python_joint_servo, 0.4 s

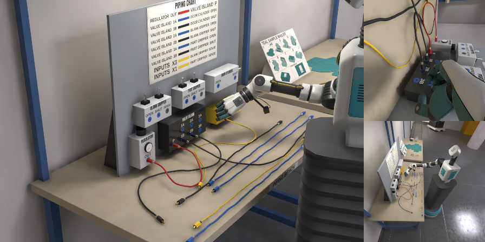R joints 6 45 93 78 -48 -103, 536 -411 102, 74 -17 -65, 23 97 0, 12, tips 18 28 107, 17 67 108, 6 43 74, -10 40 66, -21 39 59. Torso joints 414. Base. Camera 107 1539 963, 27 -88 -40, -96 -29 -1
arm.servo_j([0.107, 0.779, 1.631, 1.368, -0.840, -1.798])
arm.gripper.move(0.012)
arm.move_thumb(0.018, 0.028, 0.107)
arm.move_index(0.017, 0.067, 0.108)
arm.move_middle(0.006, 0.043, 0.074)
arm.move_ring(-0.010, 0.040, 0.066)
arm.move_little(-0.021, 0.039, 0.059)
torso.move(0.414)
base.move(0.000, 0.000, 0.000)

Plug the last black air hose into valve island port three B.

arm.servo_j([0.108, 0.778, 1.631, 1.366, -0.840, -1.798])
arm.move_thumb(0.017, 0.028, 0.107)
arm.move_index(0.017, 0.066, 0.108)
base.move(-0.019, 0.036, 0.191)
